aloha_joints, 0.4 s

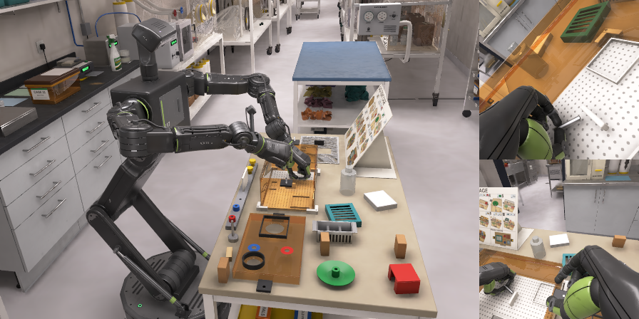R joints 104 51 -107 93 113 -33 36, 567 -128 1037, -11 63 -76, 99 17 -1, 11, tips 15 28 124, 15 65 125, 6 44 75, -10 40 66, -21 39 59. L joints 85 30 -107 91 47 -54 74, 573 101 837, 0 0 -100, -99 11 0, 0, tips 18 -36 106, 19 -54 107, 7 -45 65, -10 -42 58, -21 -41 52. Torso joints 405. Base. Camera 931 -1363 1665, -34 83 -44, 93 36 -5
[1.479, 0.529, -1.861, 1.584, 0.827, -0.947, 1.283, 0.00, 0.018, -0.036, 0.106, 0.019, -0.054, 0.107, 0.007, -0.045, 0.065, -0.010, -0.042, 0.058, -0.021, -0.041, 0.052, 1.810, 0.889, -1.864, 1.623, 1.972, -0.572, 0.631, 0.12, 0.015, 0.028, 0.124, 0.015, 0.065, 0.125, 0.006, 0.044, 0.075, -0.010, 0.040, 0.066, -0.021, 0.039, 0.059, 0.405, 0.000, 0.000, 0.000]

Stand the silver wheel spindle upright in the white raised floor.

[1.512, 0.543, -1.842, 1.610, 0.865, -0.976, 1.265, 0.00, 0.018, -0.039, 0.105, 0.019, -0.051, 0.106, 0.007, -0.045, 0.065, -0.010, -0.042, 0.057, -0.021, -0.041, 0.052, 1.810, 0.889, -1.864, 1.623, 1.971, -0.573, 0.631, 0.12, 0.015, 0.028, 0.124, 0.015, 0.065, 0.125, 0.006, 0.044, 0.074, -0.010, 0.040, 0.066, -0.021, 0.039, 0.059, 0.405, 0.000, 0.000, 0.000]
